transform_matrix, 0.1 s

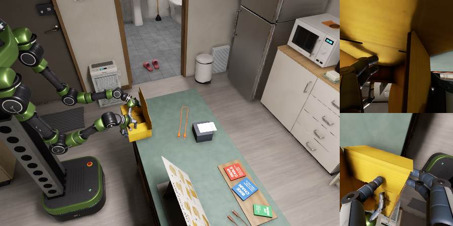R 582 -170 919, 20 17 -96, -88 -40 -26, 52, tips 0 -36 144, 12 37 147, -12 28 146. L 656 1 863, 22 -76 -62, 96 29 -3, 81, tips 0 52 145, 12 -46 145, -12 -46 147. Base. Camera 598 -1238 2064, 17 70 -69, 97 -25 -2
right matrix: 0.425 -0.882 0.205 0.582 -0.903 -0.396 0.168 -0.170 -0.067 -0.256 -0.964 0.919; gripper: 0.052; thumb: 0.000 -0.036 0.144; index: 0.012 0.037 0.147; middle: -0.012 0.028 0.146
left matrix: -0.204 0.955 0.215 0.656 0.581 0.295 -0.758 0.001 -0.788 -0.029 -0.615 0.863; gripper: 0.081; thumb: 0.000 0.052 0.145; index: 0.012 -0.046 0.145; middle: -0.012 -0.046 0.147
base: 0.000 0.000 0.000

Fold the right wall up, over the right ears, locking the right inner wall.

right matrix: 0.532 -0.820 0.213 0.584 -0.843 -0.535 0.045 -0.176 0.077 -0.203 -0.976 0.908; gripper: 0.039; thumb: 0.000 -0.032 0.144; index: 0.012 0.029 0.146; middle: -0.012 0.027 0.146
left matrix: -0.166 0.960 0.226 0.649 0.624 0.280 -0.730 0.004 -0.764 0.020 -0.645 0.839; gripper: 0.077; thumb: 0.000 0.048 0.145; index: 0.012 -0.045 0.147
